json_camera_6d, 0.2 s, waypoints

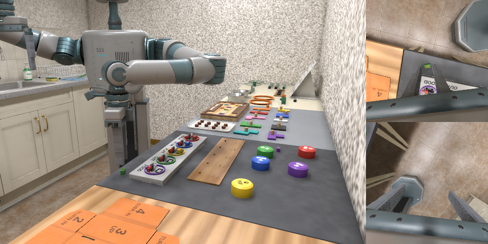R -602 -195 958, 1 96 27, -100 0 0, 128. L -189 111 833, 0 96 27, 2 -27 96, 32. Base. Camera 387, 0 -96 -27
{"right": {"position": [-0.602, -0.195, 0.958], "rotation": [-0.001, 0.275, -0.961, -1.000, 0.005, 0.002], "gripper": 0.128}, "left": {"position": [-0.189, 0.111, 0.833], "rotation": [-1.000, -0.004, 0.023, 0.023, -0.273, 0.962], "gripper": 0.032}, "base": [0.000, 0.000, 0.000]}

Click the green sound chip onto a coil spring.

{"right": {"position": [-0.601, -0.195, 0.958], "rotation": [-0.001, 0.274, -0.962, -1.000, 0.004, 0.002], "gripper": 0.128}, "left": {"position": [-0.188, 0.124, 0.838], "rotation": [-1.000, -0.005, 0.024, 0.024, -0.272, 0.962], "gripper": 0.032}, "base": [0.000, 0.000, 0.000]}
